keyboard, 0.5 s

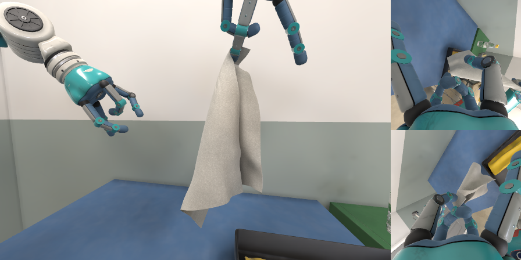R 65 -101 257, -18 86 49, -27 43 -86, 0, tips 0 -5 122, 98 0 106, 0 6 122, 17 0 79. L -142 11 321, 68 70 22, 32 -55 77, 39, tips 0 29 123, 98 0 107, 0 -23 123, 17 0 79. Base. Head 9 6. Camera 324, 0 10 100, 100 0 0

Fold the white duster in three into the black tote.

-
